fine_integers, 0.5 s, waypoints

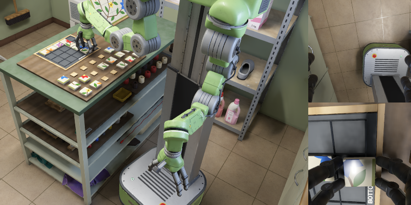R 57 -645 43, 1 -8 -100, -19 98 -9, 46, tips 18 -31 146, 18 31 147, -18 31 146, -18 -31 146. L 369 271 50, 0 0 -100, 0 -100 0, 126, tips 18 74 147, 18 -74 147, -18 -74 147, -18 74 147. Base. Camera 967 660 1034, -58 -48 -66, -69 72 8
5744,-64493,4295,-2956,31190,-1334,4583,1842,-3083,14624,1842,3100,14653,-1842,3095,14645,-1842,-3091,14641,36950,27063,5018,-31397,6,18,12610,1842,7401,14657,1842,-7409,14653,-1842,-7409,14653,-1842,7409,14653,0,0,0

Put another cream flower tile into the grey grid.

6066,-66315,4476,-2945,31084,-2134,5079,1842,-3283,14624,1842,3404,14651,-1842,3268,14644,-1842,-3291,14641,36949,27071,5019,-31415,9,8,12610,1842,7402,14656,1842,-7410,14652,-1842,-7410,14652,-1842,7410,14652,13,5,6
